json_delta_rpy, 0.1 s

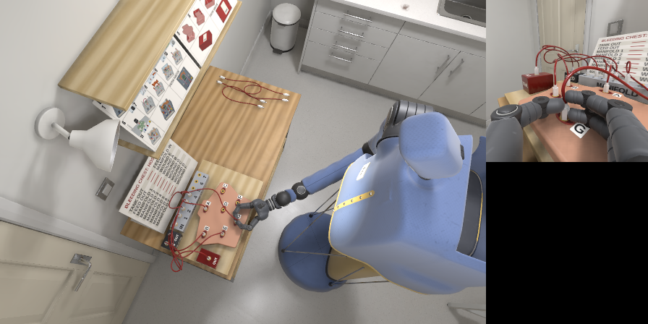R 549 158 887, 70 71 -7, 71 -71 -4, 1, tips 0 -15 159, 15 5 162, -15 12 159. Base. Camera 389 439 2438, 14 -35 -93, -93 -37 0

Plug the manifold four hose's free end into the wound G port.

{"arm": {"grip": 0.00}}
